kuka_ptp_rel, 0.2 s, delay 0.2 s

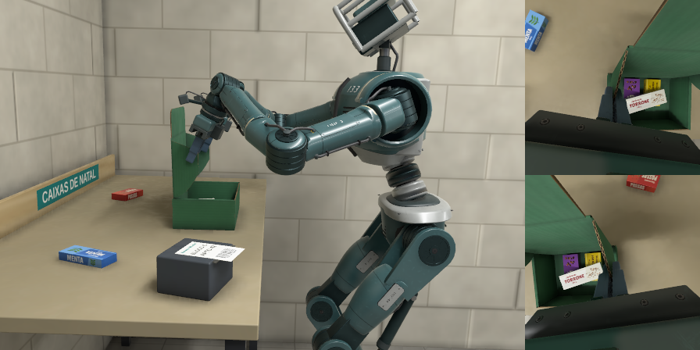R joints 68 28 -52 99 -127 101 45, 552 -128 194, 41 7 -91, 14 -99 -1, 3. L joints 69 30 -54 99 -125 99 43, 554 128 200, 43 -8 -90, -19 -98 0, 3. Torso joints 348. Base. Camera 358 1391 388, 0 -98 -18, -100 -1 2

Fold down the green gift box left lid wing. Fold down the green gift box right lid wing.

R: PTP_REL {A1 0.11, A2 2.07, A3 -4.69, A4 5.48, A5 -1.58, A6 -1.38, A7 9.43}
R: GRIP(5.2)
L: PTP_REL {A1 -0.89, A2 1.28, A3 -3.07, A4 5.40, A5 -2.79, A6 -0.18, A7 8.73}
L: GRIP(4.4)
SET_torso({t1 -1.1})
